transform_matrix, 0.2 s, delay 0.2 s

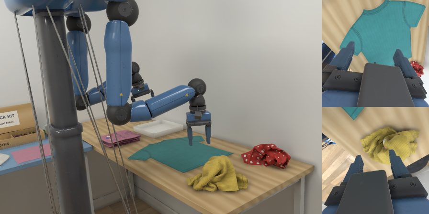R 331 -305 969, 0 0 -100, 85 -52 0, 63. L 388 175 1042, 25 -7 -96, 82 -52 25, 94. Base. Camera -458 -1184 1368, 56 81 -20, 81 -58 -7
right matrix: 0.522 0.853 -0.001 0.331 0.853 -0.522 -0.002 -0.305 -0.002 0.000 -1.000 0.969; gripper: 0.063
left matrix: 0.518 0.817 0.253 0.388 0.853 -0.518 -0.071 0.175 0.073 0.252 -0.965 1.042; gripper: 0.094
base: 0.000 0.000 0.000

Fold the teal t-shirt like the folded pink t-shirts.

right matrix: 0.296 0.955 0.003 0.326 0.955 -0.296 0.006 -0.253 0.006 0.001 -1.000 0.958; gripper: 0.057
left matrix: 0.289 0.905 0.312 0.355 0.956 -0.290 -0.046 0.236 0.049 0.311 -0.949 1.043
